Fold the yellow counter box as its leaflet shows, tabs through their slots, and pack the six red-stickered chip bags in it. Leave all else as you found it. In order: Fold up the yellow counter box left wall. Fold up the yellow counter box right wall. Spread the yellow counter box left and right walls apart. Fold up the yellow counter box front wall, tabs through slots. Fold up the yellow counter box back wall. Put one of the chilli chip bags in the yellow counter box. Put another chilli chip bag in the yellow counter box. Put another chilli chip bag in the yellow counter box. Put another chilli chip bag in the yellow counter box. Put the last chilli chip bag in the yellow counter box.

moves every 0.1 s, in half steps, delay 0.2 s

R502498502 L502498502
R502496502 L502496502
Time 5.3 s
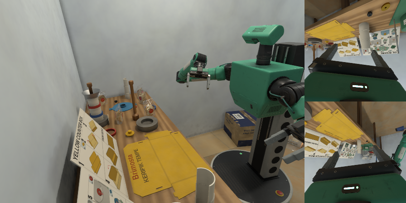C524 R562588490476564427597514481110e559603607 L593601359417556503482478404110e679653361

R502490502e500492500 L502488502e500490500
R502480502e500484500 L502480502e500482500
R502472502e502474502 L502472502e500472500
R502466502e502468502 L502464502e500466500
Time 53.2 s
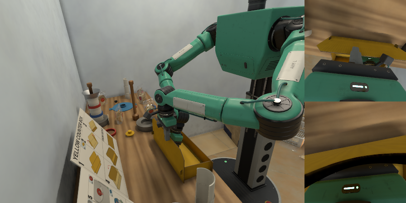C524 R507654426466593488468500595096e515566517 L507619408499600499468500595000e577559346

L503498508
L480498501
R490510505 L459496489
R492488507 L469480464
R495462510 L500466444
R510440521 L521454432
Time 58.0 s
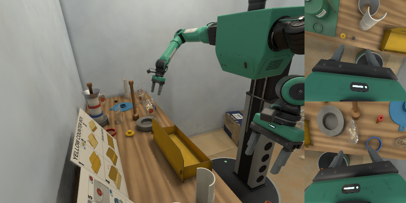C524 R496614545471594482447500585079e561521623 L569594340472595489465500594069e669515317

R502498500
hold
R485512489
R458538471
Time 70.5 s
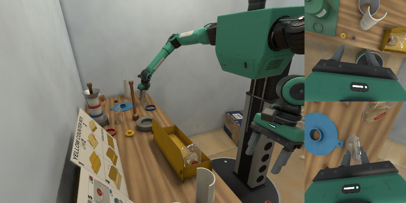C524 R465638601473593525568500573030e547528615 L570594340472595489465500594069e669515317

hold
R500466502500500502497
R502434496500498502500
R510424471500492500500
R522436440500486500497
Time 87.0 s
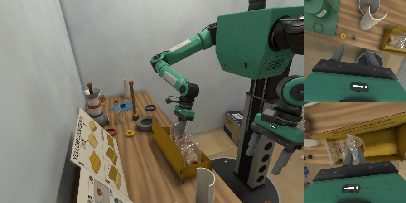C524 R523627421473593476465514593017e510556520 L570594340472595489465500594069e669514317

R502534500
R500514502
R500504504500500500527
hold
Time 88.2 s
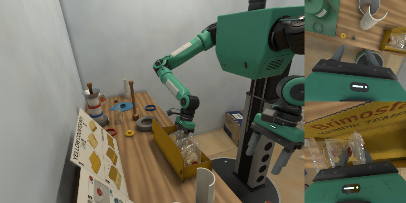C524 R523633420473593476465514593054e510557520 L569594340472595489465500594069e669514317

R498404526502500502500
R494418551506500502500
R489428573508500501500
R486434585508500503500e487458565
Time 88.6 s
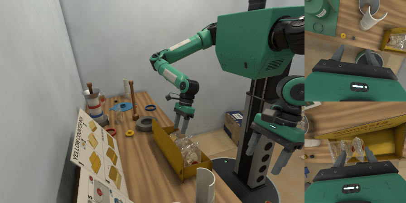C524 R523614424472593477465513593060e506546525 L570594340472595489465500594069e669514317

R486438591510500503500
R486438589510500503500
R486436589510500503500
R488442585510500503500
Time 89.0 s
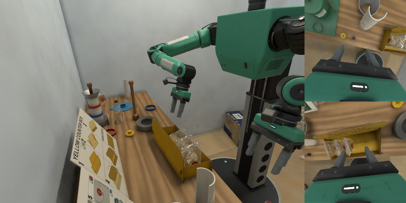C524 R520600442470594482464506593060e503536540 L569594340472595489465500594069e669515317

R494464555
R499486520
hold
R500500500
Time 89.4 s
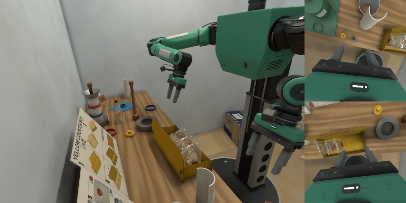C524 R518590455468594487464501593060e504530549 L570594340472595489465500594069e669515317

hold
hold
hold
R500500504
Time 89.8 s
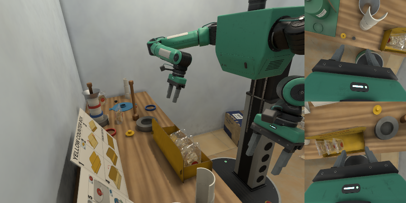C524 R518590455469594487464500593060e503530549 L569594340472595489465500594069e669515317

hold
hold
hold
B501498502
B502492508
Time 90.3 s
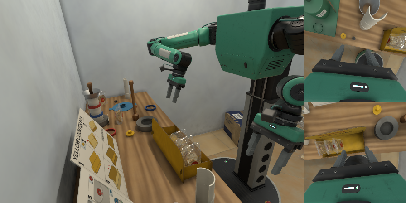C524 R517590455469594487464500593060e504530549 L569594340472595489465500594069e669515317

B503482517
B505472526
R501498510500500500500 B507464535
B510456543
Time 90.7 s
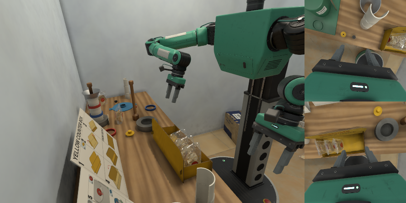C524 R515590455469594486460500592060e497530550 L573595343472595488460500592069e673515324

B512448549
R500500500 B513442555
B514438560
B515434564
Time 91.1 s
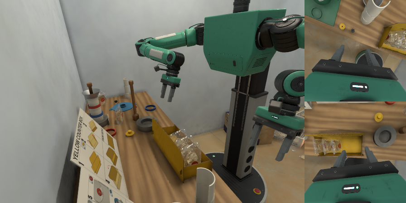C524 R508590457471594482448500585060e477530548 L580594354474595484448500585069e682515349

B516432566
B516431566
B516432566
B516433565
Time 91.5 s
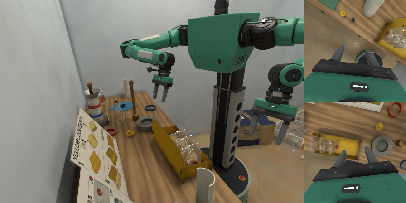C524 R498590458475594477432500574060e451530540 L589594370477595479433500574069e690515385

B515437561
B514441556
B512447551
B510454545
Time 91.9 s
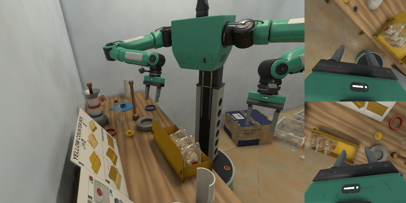C524 R489590457480594473420500560060e427530529 L594594387482595476420500561069e691515420

B508462537
B506470529
B504479520
B502488511
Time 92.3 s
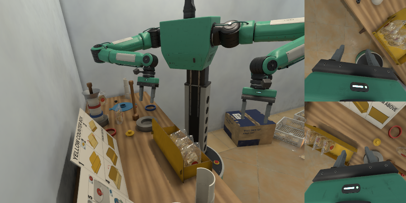C524 R483590455483594471414500551060e414530519 L596594397485595474414500551069e689514441

hold
hold
hold
hold
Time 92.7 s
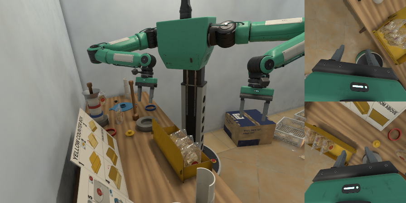C524 R483590455484594471413500549060e412530518 L596594399485595473413500549069e688514445

hold
hold
R479506520500524500503
R460514535500548500504
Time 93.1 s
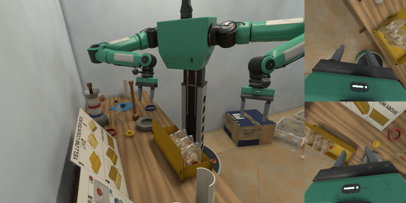C524 R483590455484594471413500549060e412530518 L596594399485595474413500549069e688515445

R453518541500556498500
R451516542500558500500
R451516544500558500500
R453518541500558500504
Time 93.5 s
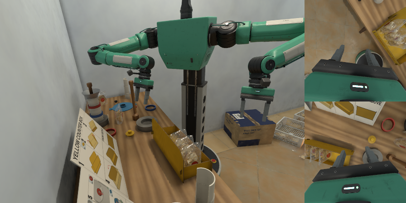C524 R473594462474594479437500578064e410534524 L596594399485595474413500549069e688515445

R455518541500556500500
R453516543500556500500
R453516543500558500500
R455518543500558500504
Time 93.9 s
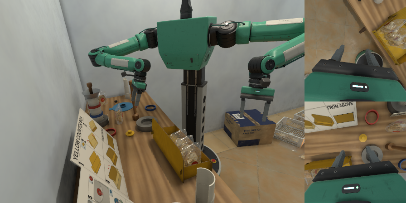C524 R465597469469594489469501595068e408537529 L596594399485595474413500549069e688515445

R455518543500558500500
R455518543500556500500
R457516543500556500500
R457516543500556500505
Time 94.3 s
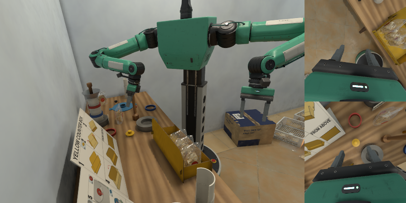C524 R454602479468595505517501599072e405541541 L596594399485595474413500549069e688515445

R457518543500558500500
R457518541500558500500
R459518541500556500500
R459516541498556500500
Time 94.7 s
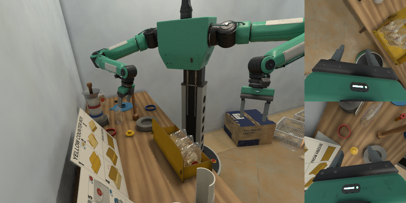C524 R445606487473595517556501583077e403543551 L596594399485595474413500549069e688515445

R459518543500558498500
R459516541500558498500
R461518541500556500500
R461516539500556500500
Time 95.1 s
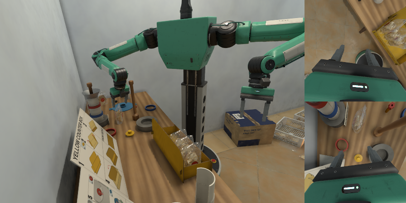C524 R436610496484595527585500552077e402544563 L596594399485595474413500549069e688515445

R461518539500558500500e497488546
R462516535500554500500
R478510524500532500500
R493502511500512500500
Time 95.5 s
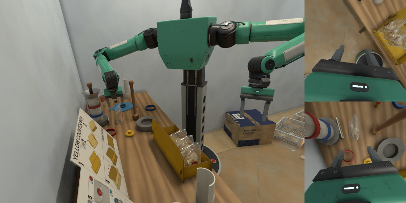C524 R428614503496595531599500513077e402542573 L596594399485595474413500549069e688515445

R500498502
hold
hold
hold
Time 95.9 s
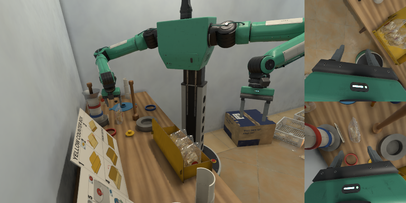C524 R427614504497595531600500508077e402541574 L596594399485595474413500549069e688515445

R502498502
R502498500
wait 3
R501524540
R501552574498502500500
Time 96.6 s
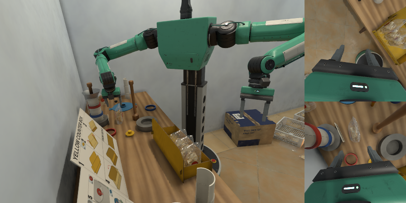C524 R427614504497595531600500508077e402541574 L596594399485595474413500549069e688515445

R500576580
R498586562500502500497
R499582540
R498568526500500500460
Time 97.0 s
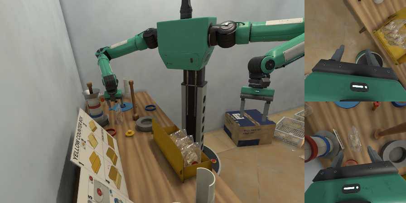C524 R427626517498595531600500507077e403543584 L596594400485595473413500549069e688515445

R499540514500500500460
R501516508498500500474
R502502504498500500500
hold
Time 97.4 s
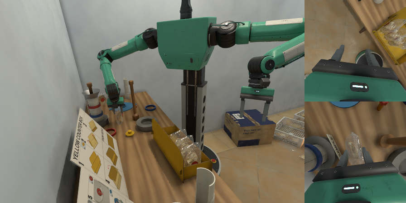C524 R426638521498595532600500507036e404546585 L596594399485595474413500549069e688515445

hold
hold
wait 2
R500466502500500500497
R502432498500498500500
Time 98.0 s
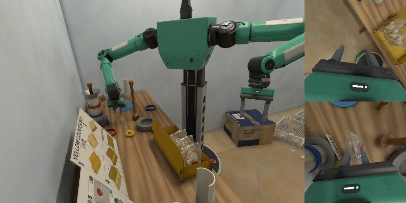C524 R426638522498595531600500507030e404546585 L596594399485595474413500549069e688515445

R517414485500486500497
R536410467500472500500
R553414450500466500497e490496445
R564424439500464500500e491504422
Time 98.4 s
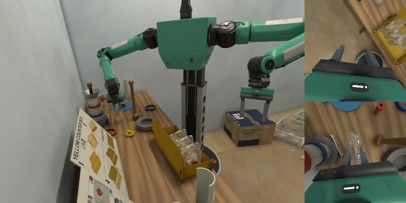C524 R429625519496595531599500514027e403541585 L596594399485595473413500549069e688515445

R572428435502464500497
R572428435500464500500
R572428435500464500497e500496390
R572428435500464500500e499460376
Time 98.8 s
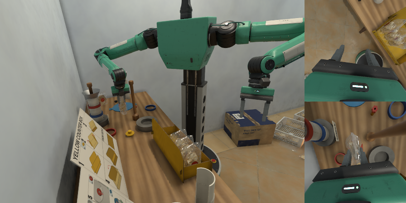C524 R442608506488595529592500539024e402543567 L596594399485595474413500549069e688515445

R573430433500464500497e502424363
R571434433500464500500e512404363
R573440431500464498497e529412368
R575446431502464498500e537426377
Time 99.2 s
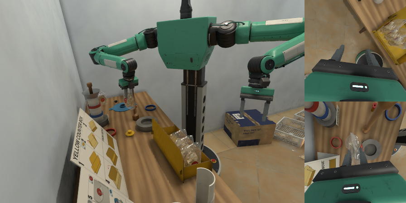C524 R458593492480595524578501562023e403529540 L596594399485595474413500549069e688515445

R577456430500464500497e550448382
R579464428500464500500e560444387
R581468424500464498497e569454393
R583478424500464498500e571474403
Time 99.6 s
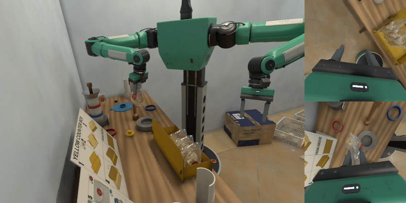C524 R472584478475595519562500579021e410519520 L596595399485595474413500549069e688515445

R585486424498464498497
R587490420498464500500
R587496420498464500497
R587498420498464498500
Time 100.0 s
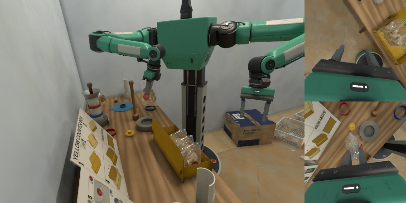C524 R492579459471595511536500593020e429512494 L596594399485595474413500549069e688515445

R583506424498464498500
R575518431498464500497
R558540448498464500500
R541562461498464498500
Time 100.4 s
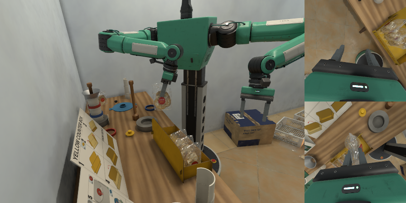C524 R510580442469595504510499600020e447513480 L596594399485595474413500549069e688515445

R521588478498464498500
R507608491498462498500
R500620500500462498500
R500614502500466500500
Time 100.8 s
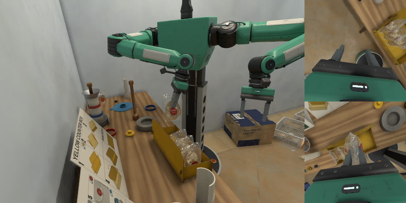C524 R518595434469595495483500599020e454522477 L596594399485595474413500549069e688515445

R500570502498478500500
R500524502
hold
hold
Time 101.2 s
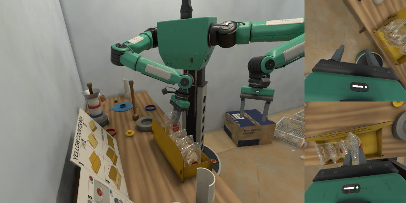C524 R519614434471595489464500593020e455529477 L596594399485595474413500549069e688515445

R498498504500500500497
hold
R498498504
hold
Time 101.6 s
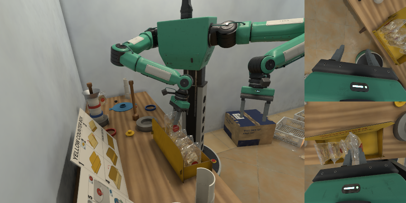C524 R518614434471595489464500593019e455529477 L596594399485595474413500549069e688515445

hold
R498496502
hold
hold
hold
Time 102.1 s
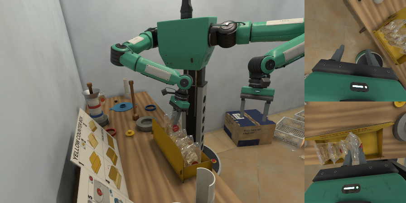C524 R518614434471595489464500593019e455529477 L596594399485595474413500549069e688515445

R500544502
R502586498
R504598496
R505580492
R504560496
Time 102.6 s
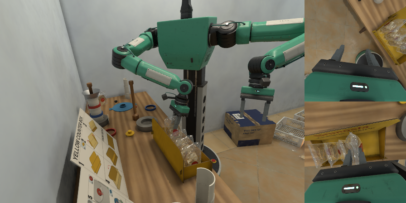C524 R518625433471595489464500593019e459538477 L596594399485595474413500549069e688515445

R502542500
R500522500
R500508502498500498525
hold
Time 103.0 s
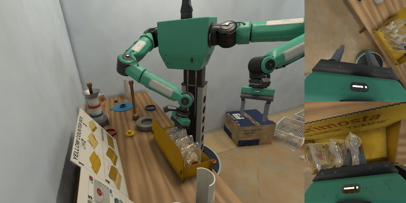C524 R519637432471595489464500593019e462544477 L596594399485595474413500549069e688515445

R498500502500500500500
hold
hold
hold
